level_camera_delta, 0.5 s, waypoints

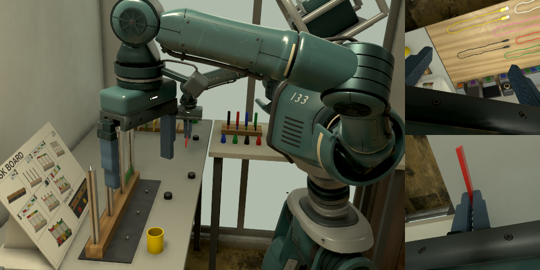R -40 639 1591, 0 100 0, -100 0 8, 4. L -81 274 562, 0 100 0, -56 0 -83, 110. Base. Camera 763, 1 37 93, 100 -3 0

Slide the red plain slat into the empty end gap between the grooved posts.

R437422340500500500496 L500500500 B500500500
